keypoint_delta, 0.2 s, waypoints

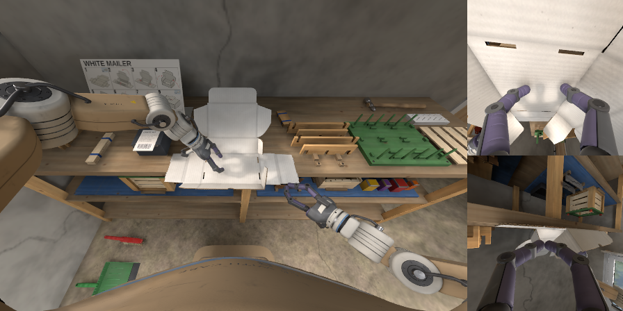R 193 498 246, -56 33 76, -81 0 -59, 0, tips 0 -9 144, 0 7 144. L -54 515 367, 48 88 7, -15 0 99, 50, tips 0 34 146, 0 -33 146. Base. Head 0 52. Camera 533, 0 79 61, 100 0 0

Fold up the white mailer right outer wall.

R470538482539485524526485526t500498502i500504503 L500511499499500487495501516t500498500i500511500 B500500500
